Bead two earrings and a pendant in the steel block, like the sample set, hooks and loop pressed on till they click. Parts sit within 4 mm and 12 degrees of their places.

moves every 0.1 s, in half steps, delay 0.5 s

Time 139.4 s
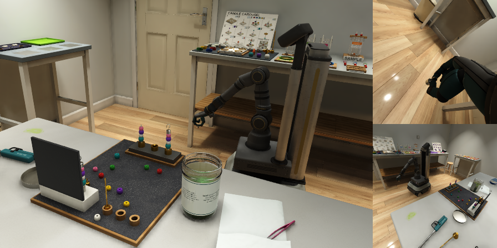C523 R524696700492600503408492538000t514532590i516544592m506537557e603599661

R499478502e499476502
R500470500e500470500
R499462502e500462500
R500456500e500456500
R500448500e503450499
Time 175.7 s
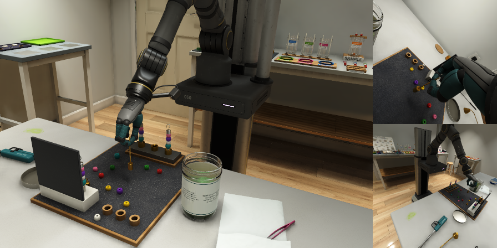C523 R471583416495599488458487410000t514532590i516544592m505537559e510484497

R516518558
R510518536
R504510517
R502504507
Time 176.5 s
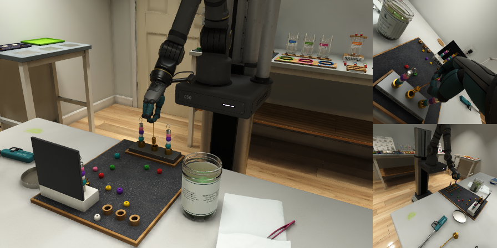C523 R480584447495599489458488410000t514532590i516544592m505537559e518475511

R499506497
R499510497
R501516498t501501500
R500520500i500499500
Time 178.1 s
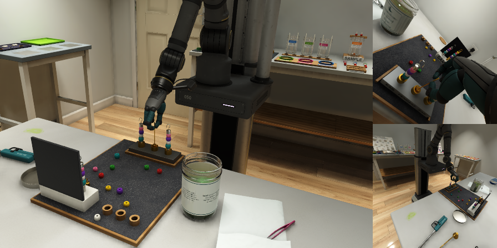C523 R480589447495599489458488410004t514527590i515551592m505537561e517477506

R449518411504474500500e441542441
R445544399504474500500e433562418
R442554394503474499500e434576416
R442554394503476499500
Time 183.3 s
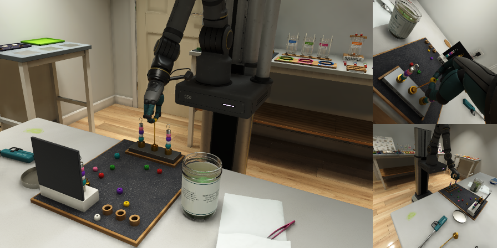C523 R480585447498600495466494406004t514526590i515549592m505537558e514475511

R500530500t500498500i500501499
Rt500497500i500502499
Rt500497500i500503500
Ri500504500
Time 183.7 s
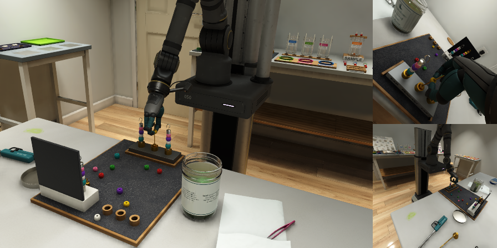C523 R480595447498600495466494406004t514526590i515549592m505537558e512481502

Rt500500501i499504500m500500502
R498496499t500501500m500500503
R498480499500502500500t500501500m500500504
R498456499
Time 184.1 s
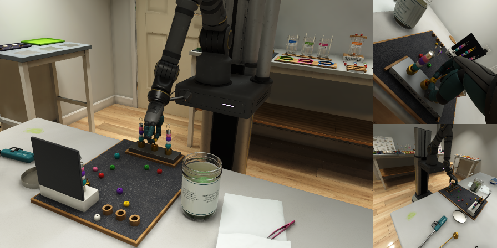C523 R480599447498600494466494406008t514523590i515551591m505537558e511483499

R500424500
R499404497501502498500t500498500i500502500
R490412475502504501500
R479438449502506501500
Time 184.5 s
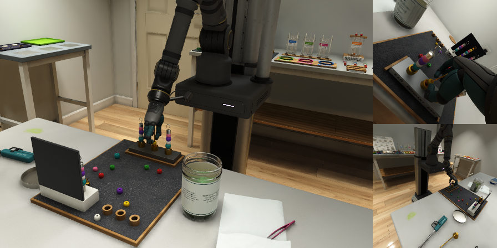C523 R480598447498600495466494406010t514523590i514555592m505536560e511482499

R471482420500506500500
R465520403500506500500
R463546391
R464554389500504500500
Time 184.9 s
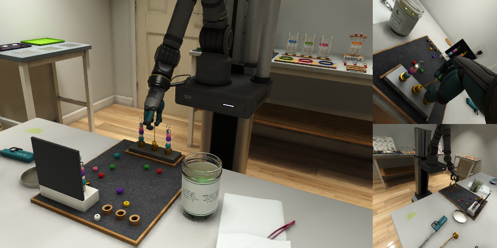C523 R480584446499600495464495407012t514522590i514556592m505537562e514475512

R464554389
R461554390498504499500
R462552393497504501500
R466552401
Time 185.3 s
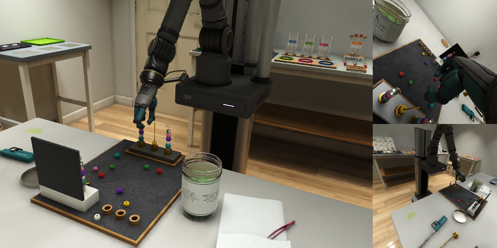C523 R474584431498600496461495408013t514521590i514557592m505537562e509481504

R473546425499502502500e463580462
R482542452500502500500
R492528477
hold
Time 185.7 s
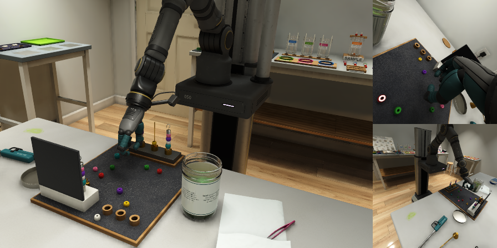C523 R468594411498600496459495409013t514521590i514557592m505537562e499495491

hold
hold
R500514500
R499528502
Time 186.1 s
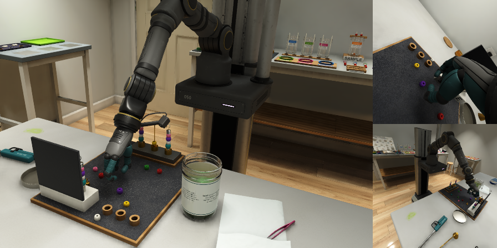C523 R464601401498600496457496410013t514521590i514557592m505537562e494507486

R499538502
R499538502t500503500i500497500
R498534499t500505500i500495500
R498528499
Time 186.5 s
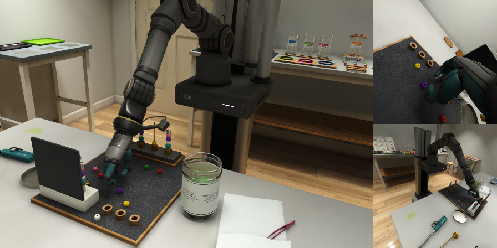C523 R464602401498600496457495410013t514521590i514557592m505537562e494507485

R500518500i500495500
Rt500502500i500497500
hold
Rt500498500i500499499
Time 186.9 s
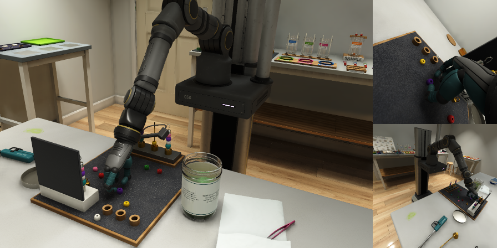C523 R464609401498600496457495410009t514524590i514555592m505537562e496511482

Rt500499500i500498499m500500498
R499498502t500500499i500497499
R500482504m500500497
R503464510500498500500t501501500
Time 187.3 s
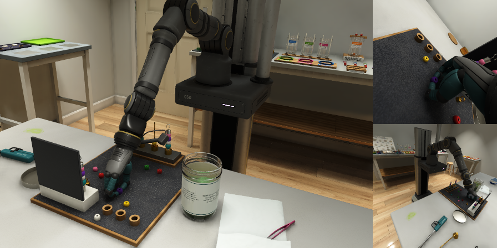C523 R464611401498600496457495410005t514526590i515551592m505537562e496513481

R512446537500496500500t501502500m500500498
R520440566500496500500
R527438590500496500500m500500499
R533440598500496500500i500498499
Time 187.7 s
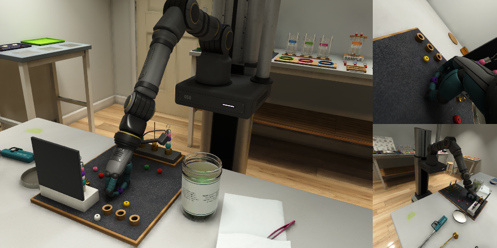C523 R464610401498600496457495410005t514526590i515550591m506537560e496512481

R535440604500494500500
R535440604
R534440605501496498500
R535442604501494498500
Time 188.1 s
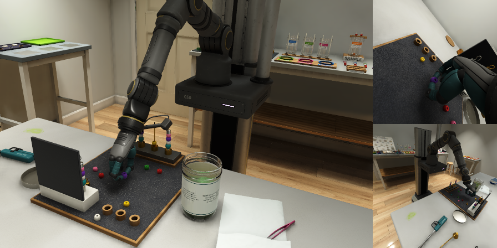C523 R467600410498600495460495409005t515526590i515550591m506537558e501499486

R534444601
R532450594502494501500
R526472572
R516496547
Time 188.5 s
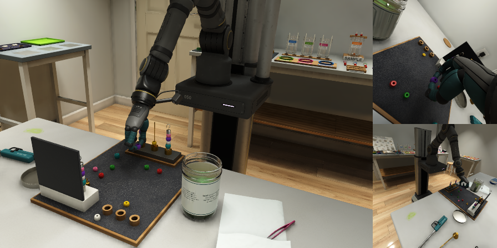C523 R473590428498600495462494408004t515526590i515550591m506537558e510484497

R508508523
hold
hold
hold
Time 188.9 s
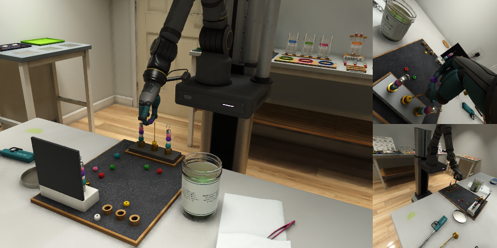C523 R479581444498600494465494406004t515526590i515550591m506537558e515475513

R499510502
R499518502
R499532502
R498540499e497518458
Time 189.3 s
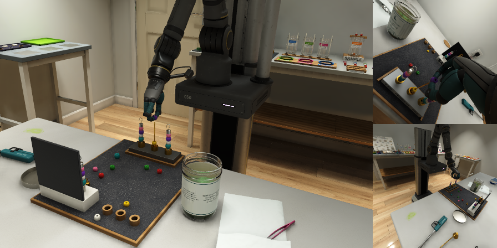C523 R480582447498600495465495406004t515526590i515550591m506537558e515474514

R498554499e496526445
R498560499i500498500e494532438
R498558499t500501500i500499500e492532443
R498550499t500499500i500501500e493530452
R500532500t500498500e496520471
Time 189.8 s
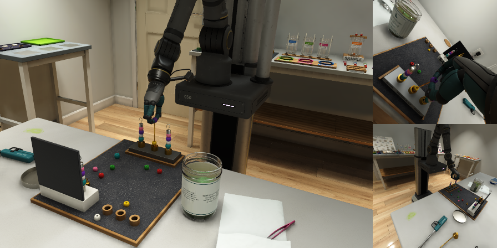C523 R480585448498600495465495406004t515526590i515550591m506537558e515476509

R499514502t500498500i500502500e499510487
Rt500497500i500503499
Ri500504500m500500501
Rt500499500m500500502
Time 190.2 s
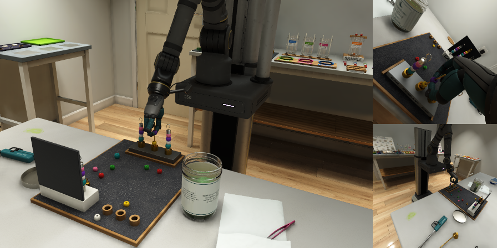C523 R480596447498600495465495406005t515526590i515550592m506537558e513482499

R500498500i500503500m500500503
R500484500t500501500m500500503
R500466500i499501500
R498440499m500500502
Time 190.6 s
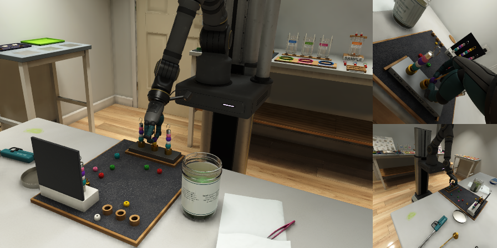C523 R480598447498600495465495406009t515523590i515552591m506537558e513483498

R500420496t500499500i500501500
R495414479501500498500i500501500
R494420459
R489436446
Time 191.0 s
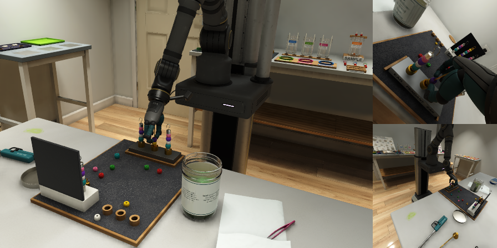C523 R480597447498600495465495406011t515523590i515556591m506536561e514481500

R490452443
R491464445e491504496
R492470454e506504485
R494478466e516504481
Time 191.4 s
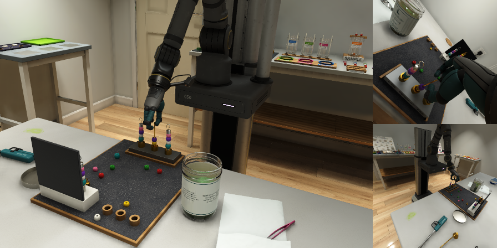C523 R480584445499600495465495406012t515522590i515557591m506536562e515475512

R497486480e513502488
Re507502494
R499498497499500502500
hold
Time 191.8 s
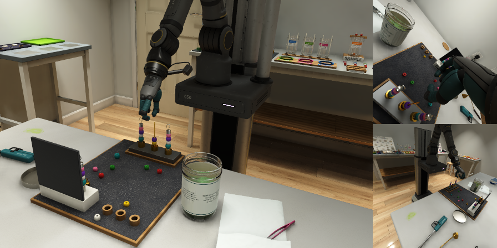C523 R479576436499600495465495406012t515522590i514557591m506536562e513476512

hold
hold
B502500500
B510500500
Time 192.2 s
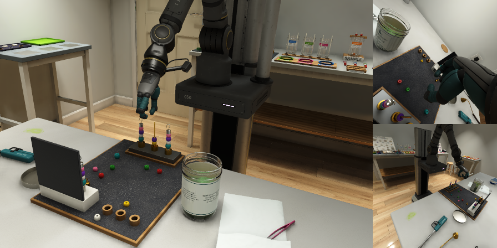C523 R478573432499600496465495406012t515522590i514557591m506536562e514476511

R498500499 B521500500
B524500500
B516500500
hold
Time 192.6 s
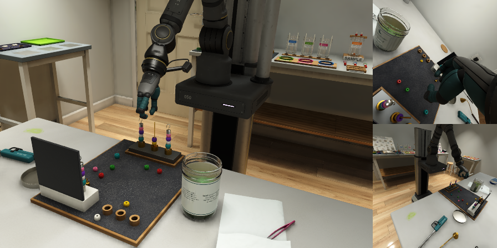C523 R478573432498600495465495406012t515522590i514557591m506536562e514476511

hold
hold
hold
hold
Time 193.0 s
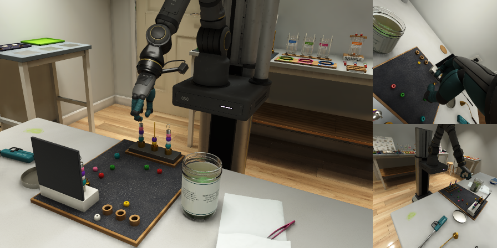C523 R474574425498600496465495406012t515522590i514557591m506536562e510476504

hold
R495508485501494503500i500499500
R491518469502486507500
R484532442503474514500
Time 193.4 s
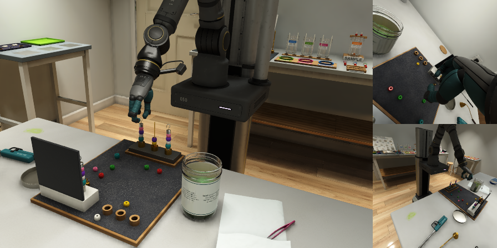C523 R474573425498600495465495406012t515522590i514557591m506536562e511476504

R478540425504464519500
R475548411504458523500
R473552404503454525500
R472552401501454526500
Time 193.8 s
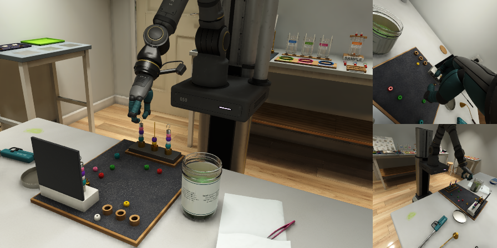C523 R474574424497600496467495406012t515522590i514556591m506536562e509477502

R472552401499454525500
R472552401495454524500e455590444
R473554404494454526500e457598449
R472552407493456523500
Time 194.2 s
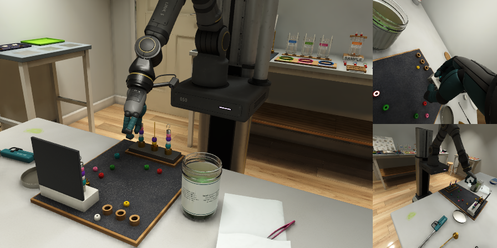C523 R470582411487599497489495401011t515522590i514556591m506536562e502486490

R472548416491460522500
R481542439492470514500
R488536463495482509500
R493522484496492505500
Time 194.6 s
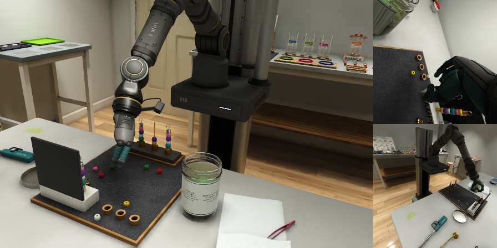C523 R465591393474596491518495402011t515522590i514556591m506536562e496502478

R498510495
R498502499
hold
hold
